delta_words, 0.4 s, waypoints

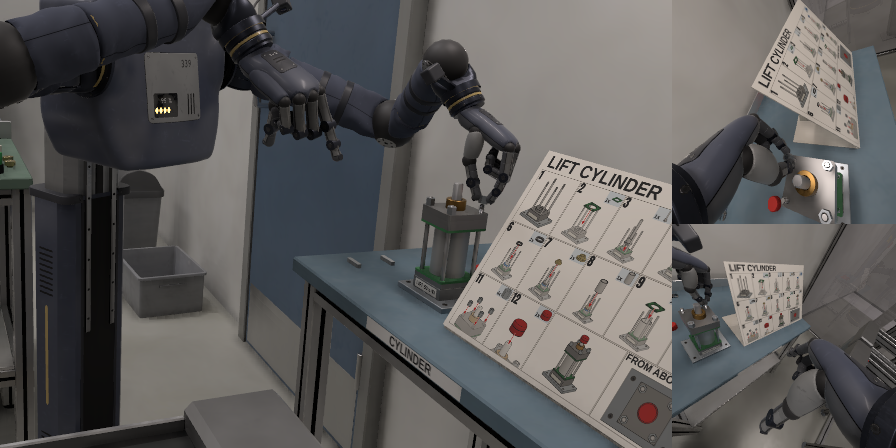R -31 173 1031, 15 97 21, 81 0 -59, 72, tips 15 -12 123, 15 106 124, 6 44 74, -10 40 66, -21 39 60. L 256 247 1170, -5 99 -11, -88 0 47, 1, tips 15 -36 124, 16 -58 125, 7 -45 63, -10 -43 56, -22 -42 50. Base. Camera 427, 2 26 97, 100 -9 0

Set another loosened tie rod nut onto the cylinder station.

R right 0 close 1t500500500i500500500m500500501r500500500l500500501 L up 11 tipaway 0 close 1t501485495i503517493m500501501r500501500l500500501 B500500500
